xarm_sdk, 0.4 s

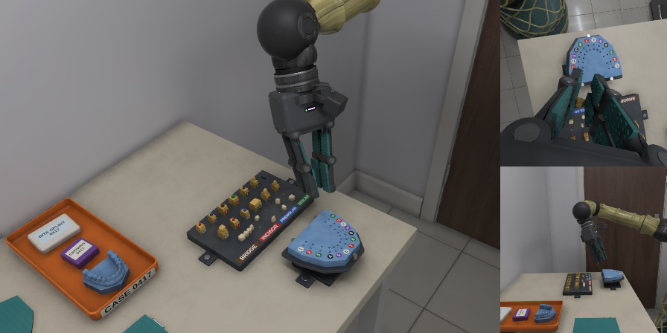R 635 -242 115, -16 36 -92, 91 42 0, 15. Base. Camera 687 355 635, 6 -77 -63, -100 -3 -6
arm.set_servo_cartesian([635.3, -242.1, 115.4, 179.8, -23.0, 115.0])
arm.set_gripper_position(117)
base.move(0.0, 0.0, 0.0)

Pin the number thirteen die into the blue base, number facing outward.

arm.set_servo_cartesian([609.5, -211.7, 116.1, 180.1, -23.3, 131.3])
arm.set_gripper_position(74)
